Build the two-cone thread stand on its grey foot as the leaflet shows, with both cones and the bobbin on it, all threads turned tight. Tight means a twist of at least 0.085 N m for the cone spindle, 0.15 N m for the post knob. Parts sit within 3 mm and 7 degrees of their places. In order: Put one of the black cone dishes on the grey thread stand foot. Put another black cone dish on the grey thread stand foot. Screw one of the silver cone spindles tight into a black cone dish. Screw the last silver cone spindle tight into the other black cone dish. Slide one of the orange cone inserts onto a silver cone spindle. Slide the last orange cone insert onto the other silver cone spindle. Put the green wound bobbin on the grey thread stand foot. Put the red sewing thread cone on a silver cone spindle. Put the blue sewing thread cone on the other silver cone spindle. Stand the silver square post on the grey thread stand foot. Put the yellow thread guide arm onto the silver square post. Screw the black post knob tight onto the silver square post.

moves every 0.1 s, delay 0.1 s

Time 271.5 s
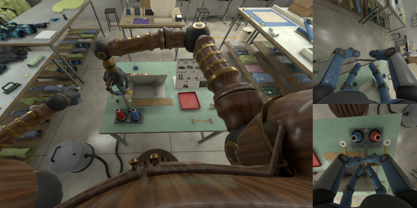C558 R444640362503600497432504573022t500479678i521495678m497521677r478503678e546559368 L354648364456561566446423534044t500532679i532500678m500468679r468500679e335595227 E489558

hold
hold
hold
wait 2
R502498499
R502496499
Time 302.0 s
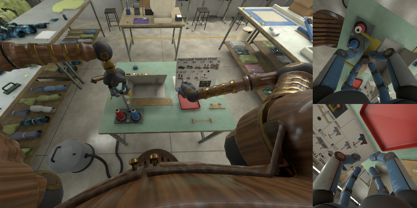C559 R564680405504562579403520489044t500468679i532500679m500532679r468500679e644576329 L442639362499600499401500515038t500529679i528500679m500471678r472500679e357546306 E489558

L499499499500455500500
L499500499500455500500e501497501
L500500499500455500500
L500499499500455500500e503495502
L499499498500455500500
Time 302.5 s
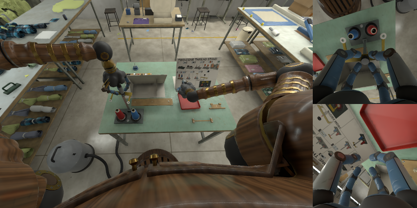C559 R564681405504562579403520489044t500468679i532500679m500532679r468500679e644576329 L442639362500600499426499433038t500529679i528500679m500471678r472500679e358544306 E489558

L499499498500455500500
L500499499500455500500e501497501
L499499499500455500500
L499499499500455500500e502495501
L499500498500455500500
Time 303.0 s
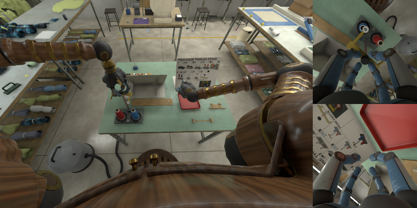C559 R564681405504562579403520489044t500468679i532500679m500532679r468500679e644576329 L442639362500600499497499400038t500529679i528500679m500471678r472500679e358542306 E489558

L500499498501456500500e501495500
L500499499501456500500
L499499499500455500500e502495501
L499500498500455500500
L499499499500455500500e504494502
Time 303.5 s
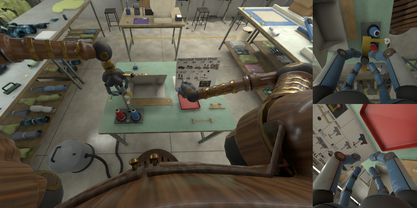C559 R564681405504562579403520489044t500468679i532500679m500532679r468500679e644576329 L442639362500600500580500440038t500529679i528500679m500471678r472500679e360538306 E489558

L500499499500455500500t500498500i497500500m500502501r504500500
L500499499501455500500t500492500i491500500m500507501r509500500e504494502
L499500498501456500500t500488500i488500500m500511500r512500500
L499499498500469500500t500498499i497500498m500504498r504500498e502496501
L499499498500488499500t500496498i492500496m500508496r508500496
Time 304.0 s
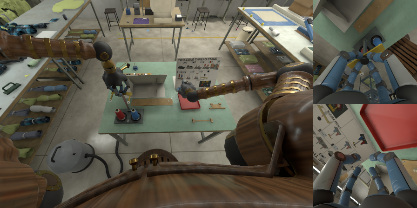C559 R564681405504562579403520489044t500468679i532500679m500532679r468500679e644576330 L442639362500600500599500515025t500521680i522500680m500477680r478500680e361533306 E489558

Lt500494495i488500492m500511493r513500492
L499499499500500500500t500492496
hold
Lt500494497i489500495m501509496
Rt500502500i499500500m500498500r502500500 L500499499500501500500
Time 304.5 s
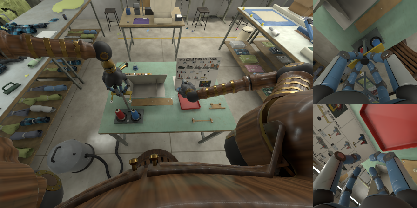C559 R564681405504562579403520489044t500468679i532500679m500532679r468500679e644576329 L442639361500600500598500517023t500521678i521500678m500479678r479500679e361534306 E489558

R498498498500498499500t500503499i497500499m500496499r504500499 L500499499500514500500
R496496496500496498500t500502500i499500500m500499500r501500500 L499499498500533500500e499505501
R493494494499494497500t500501500i498500500m500499500r501500500e497492504 L499499498500543500500
R489492492499490495500e501493500 L499499499500545500500
R487490490499487493500i499500500e501493499 L500499499500545499500
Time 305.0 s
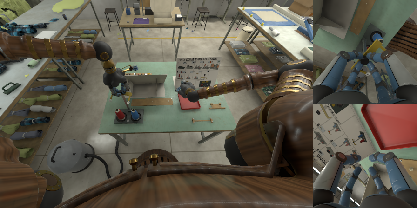C559 R561678403499562578406525479040t500470679i530500679m500530679r470500679e644573330 L442640361500600499591500458023t500521678i521500678m500479678r479500679e360536306 E489558

R486489489500486493500e498487503 L500498498500545499500
R485489490500486493500e495482507 L499499499500545500500i489502494
R485490490500486493500e499486503 L499499499500545500500
R486490490500486493500e504492497 L500499499500545500500
R486489488500486494500e499488501 L500499498500545500500
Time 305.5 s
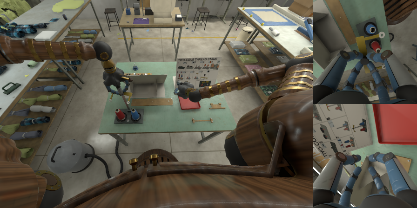C559 R554674398488563576417536457040t500471679i530500679m500530679r470500679e644566330 L442639361500600499534499406023t500521678i521500678m500479678r479500679e359539306 E489558

R486489489501486494500 L500498499500545500500
R484490489502486494500e494483507 L499498499500545500500e500507502
R485490490502486494500e500491500 L499499499500545500500
R485490489502486494500e500494499 L500499498500545499500
R485489488502486494500e496488503 L500499498500545500500
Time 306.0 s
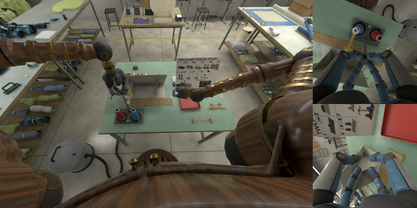C559 R544668392474564573439548437040t500471679i530500679m500530679r470500679e643558331 L442639361500600499442499419023t500521678i521500678m500479678r479501679e358543306 E489558

R485489489503486494500e491482508 L499499499500545500500
R484490489503485494500e490482508 L499499499500546500500
R484491489503486494500e493486506 L499499499500545500500
R485491489504486495500e499495500 L500499498500545500500
R485490489504486495500e500496499 L500498498500545500500
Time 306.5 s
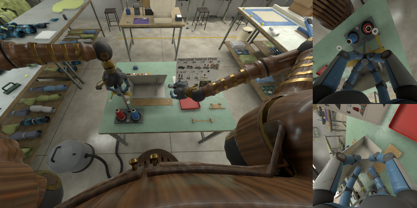C559 R535663386463563568465558427040t500471679i530500679m500530679r470500679e641551333 L442640361499600499400499494023t500521678i521500678m500479678r479501679e358546306 E489558

R485490489504486495500e495491503 L500498498500545500500
R484490489505486495500e492488506 L500499499500545500500
R483491488505486495500 L499499499500545500500
R484491488505486495500e496494503 L499499499500545499500e499504499
R484492489506486495500e502502499 L499499499500545499500
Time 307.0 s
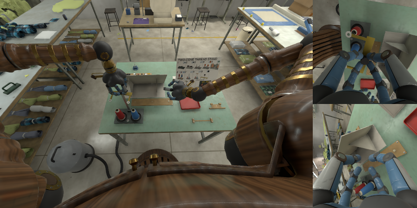C559 R527658381453562563489566426040t500471679i530500679m500530679r470500679e638545335 L442639361499600499426500567023t500521678i521500678m500479678r479501679e357548306 E489558

R485491489506486496500 L500498498501545500500
R485492489506487496500 L500498498501545500500e499505500
R484492489506487496500 L500499499500545500500
R483492488507486497500 L500499499500545500500e500503501
R483492488507486497500 L500499499500545500500
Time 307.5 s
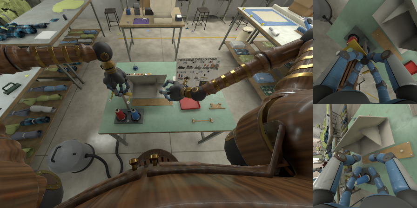C559 R517654374441559555516576437040t500471679i530500679m500530679r470500679e636542336 L443640362500600500513500599023t500521678i521500678m500479678r479501679e357550306 E489558

R485492488507487497500e498501502 L500498498500545500500e500503500
R485492489508487497500e503506499 L500498498500545500500
R484493489509487497500e499504503 L500499499500536500500t500497498i494501497m501504498r506500497
R483493488509486497500e493500506 L500499499500519500500t500499500i499500500m500501500r501500500
R482493487509485497500e491497507 Lt500501500i501500500m500499500r499500500
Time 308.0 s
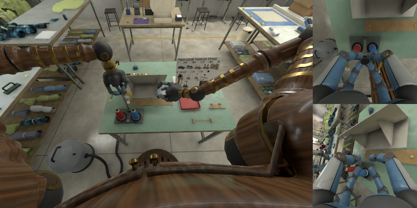C559 R508650369432555548534582454040t500471679i530500679m500530679r470500679e634542337 L442640362499600500573501569023t500521678i522500678m500479678r479501679e356551306 E489558

R481493487510485497500e492499507 L499499499501499499500t500502500i502500500m500498500r498500500
R482493488510486498500e492501507 L499499499501486499500t500502499i502500499m500498499r498500499
R484494488509487499500e493502506 L500499498500469500500t500503500i503500500m500497500r497500500
R485494489509488499500e493503506 L500499498500458500500t500505500i504500500m500496500r495500500
R485495490510488499500e494504506 L500500499500455500500t500504501i504500501m500496501
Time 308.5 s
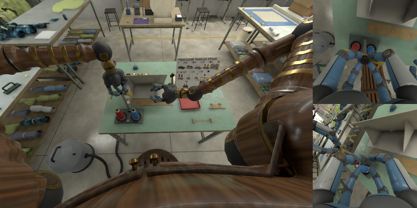C559 R498646362422550538547586483040t500471679i530500679m500530679r470500679e629541342 L442639362500600500540500591031t500526678i525500678m500475678r475501679e356550305 E489558

R484495489510488499500e493503507 L500500499500455500500i503500500r496499500
R484495489510488499500e493506506 L500499499500455500500
R485495489510488499500e495506506 L500499499500455500500t500501500i501500500m500499500e504497502
R485496489511488500500e494508506 L500499498500455500500
R485496489511489501500 L500499498500455500500
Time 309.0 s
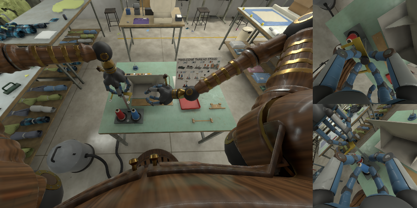C559 R489644356415545529550586513040t500471679i530500679m500530679r470500679e625542345 L443639362500600500455500589037t500529678i528500679m500472679r471500679e357549305 E489558

R485497489510489501500 L500499499500455500500e502498502
R485497489511489500500 L500499499500455500500
R485497490511489501500 L500499499500455500500e502498502
R485497490511489501500 L499500499500455500500
R486497490511490501500 L500500499500455500500e502498502
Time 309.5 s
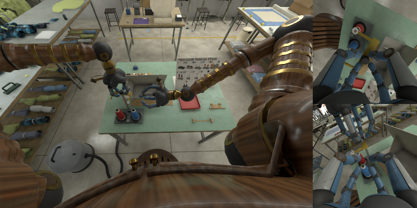C559 R480642350410539519543581541040t500471679i530500679m500530679r470500679e621546349 L442639362500600500402500522038t500529678i528500679m500472679r471500679e357547306 E489558

R486498489511490502500 L500500499500455500500
R486499489512490502500 L500499499500455500500e502498502
R487499491511491502500 L500499499500455500500e503495502
R489499492509492502500 L500499499500455500500
R491499493507494502500 L500499498500455500500e501499501
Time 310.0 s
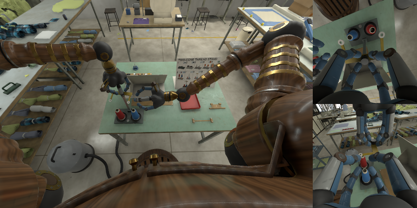C559 R473641345406533510531571563040t500471679i530500679m500530679r470500679e618552352 L442639362499600500421499438038t500529678i528500679m500472679r471500679e358545306 E489558

R494499495505496501500 L500499498500455500500e501497501
R496499496503497501500 L500499499500455500500e503495502
L500499499500455500500
R500499499501500500500 L500499499500455500500e501498501
R500499499 L500499499500455499500
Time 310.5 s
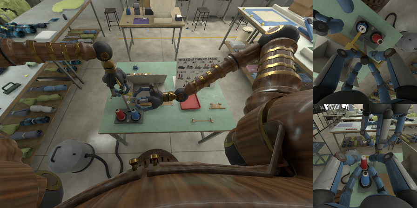C559 R471641344405531508527568568040t500471679i530500679m500530679r470500679e617553352 L442639361500600499498499400038t500529678i528500679m500472679r471500679e359542306 E489558

L500500499500455500500e501497501
L500500499500455500500e504493502
L501498499501455500500
L501499498500455500500e502496501
L500499498500456500500
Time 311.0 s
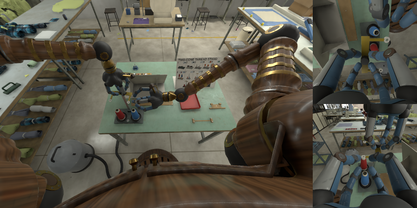C559 R471641344405531508528567568040t500471679i530500679m500530679r470500679e617553353 L443639361500600499576499435038t500529678i528500679m500472679r471500679e360538306 E489558

L500499499500456500500r501500500e502495501
L500499499500455500500t500495500i494500500m500506500r506500500
L500499499500455500500t500489500i489500500m500511500r512500500e504494502
L500499499501462500500t500489500i489500500m500511500
L500499499501480500500t500498499i496500498m500504498r504500498
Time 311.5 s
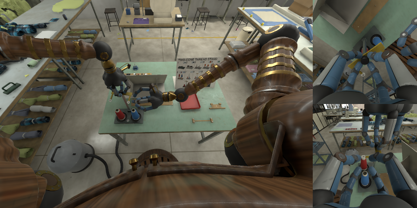C559 R471641344405531508528568568040t500471679i530500679m500530679r470500679e617553353 L443639362500600500599500513024t500521679i522500680m500478680r478499680e361534306 E489558

Lt500497497i493500495m500508495r507501495
Lt500494495i488499492m500512492r512501492
Lm500511494r511500494
Li489499495m500510495
hold
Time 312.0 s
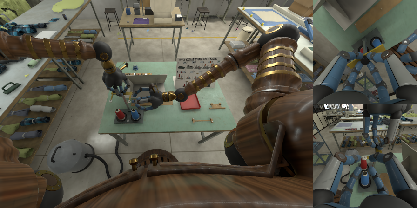C559 R471641344405531508528568568040t500471679i530500679m500530679r470500679e617553353 L443640361500600500599500517023t500521678i521500678m500479678r479500678e361534306 E489558

L500498498500507500500t500491496i486499493m500514493r514500493
L500499499500525500500t500489494i483499490m500517491r517500491
L500499499500540500500e499508502
L500499499500545500500i483500490
L500499499500545500500i483500491e499508502
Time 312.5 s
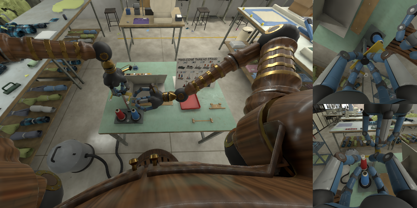C559 R471641344405531508528568568040t500471679i530500679m500530679r470500679e617553353 L442640361500600500594500465022t500521678i520500678m499480678r479500678e360537306 E489558

L500498499500545500500
L500498499500545500500e500507502
L500499499500545500500
L501499499500545500500e500507502
L501499498500545500500
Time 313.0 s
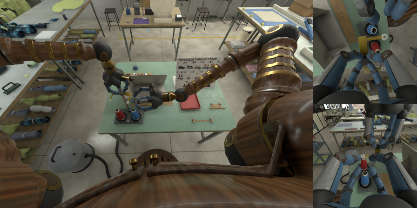C559 R471641344405531508528567568040t500471679i530500679m500530679r470500679e617553353 L442640361500600499541499409022t500521678i520500678m499480678r479500678e359540306 E489558

L500499499500545500500e500507502
L500499499500545500500
L500498499500545500500e500506502
L500498498500545500500
L500499499500545500500e501504502
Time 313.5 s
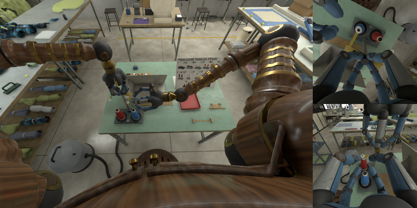C559 R471641344405531508528568568040t500471679i530500679m500530679r470500679e617553353 L443640361500600499448499415022t500521678i520500678m499480678r479500678e358544306 E489558

L500499499500545500500
L500499499500546500500e499506501
L500499499500546500500
L500499499500545500500e501505502
L500499498500545500500
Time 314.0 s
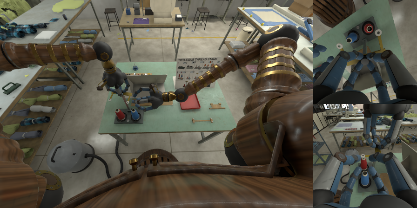C559 R471641344405531508528567568040t500471679i530500679m500530679r470500679e617553353 L442640362500600499401500487022t500521678i521500678m499480678r479500678e358546306 E489558

L500498498500545500500e500504501
L501499499500545500500
L500499499501545500500e502502502
L500498498501545500500i483501491r517499491
L500498498500545500500
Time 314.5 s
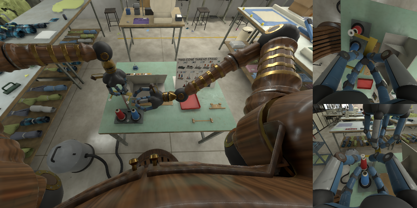C559 R471641344405531508528568568040t500471679i530500679m500530679r470500679e617553352 L442639361500600500421500562022t500521678i521500678m499480678r479500678e357548306 E489558

L500499499500545500500e501504502
R498500499 L500499499500545500500
R497501499 L500498499500545500500e500504501
R495501499 L500499499500545500500
R493502499 L500499499501545500500e501502501
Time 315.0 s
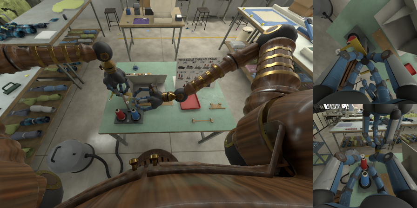C559 R470642344405531508527568568040t500471679i530500679m500530679r470500679e615554353 L442640361499600499507501600022t500521678i521501678m500480678r479500678e357551306 E489558

R491503499 L500498499500545500500
R491503499 L500498498500545500500e499504500
R491502499 L501499498500541499500t500492496i488500494m500512494r512500494
R491503499 L500499499500526500500t500498499i496500498m500504498r504500498
R490503500 L500499499500510500500t500501500i501500500m500499500r499500500
